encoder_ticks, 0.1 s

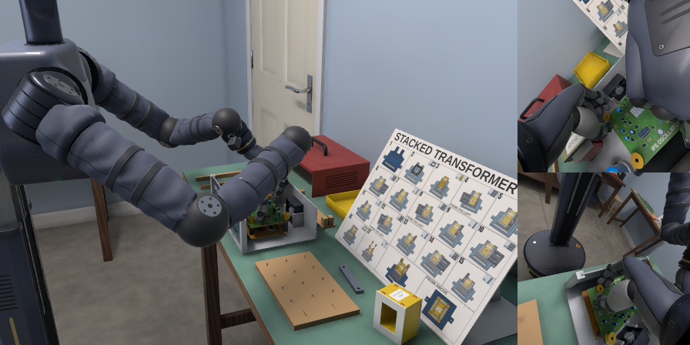R joints 52 27 -53 86 93 -102 -86, 459 -100 891, 0 1 -100, -74 67 1, 17, tips 14 30 124, 23 61 124, 5 62 124, -10 41 59, -22 40 54. L joints 46 19 -59 105 21 -87 51, 534 15 891, 0 -1 -100, -98 20 0, 20, tips 15 -29 124, 24 -64 126, 6 -64 125, -9 -40 65, -22 -39 59. Torso joints 708. Base. Camera 244 -1077 1397, 22 90 -37, 97 -24 -2
2636,2355,1450,3028,3101,886,1072,17,14,30,124,23,61,124,5,62,124,-10,41,59,-22,40,54,2567,2267,1376,3245,2287,1059,2633,20,15,-29,124,24,-64,126,6,-64,125,-9,-40,65,-22,-39,59,708,0,0,2048

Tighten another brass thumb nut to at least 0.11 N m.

2636,2356,1448,3033,3099,884,1075,18,14,30,124,24,64,125,5,62,124,-10,41,59,-21,40,53,2568,2266,1374,3245,2287,1055,2631,20,15,-29,124,24,-64,126,6,-63,125,-9,-40,66,-21,-39,59,708,0,0,2048
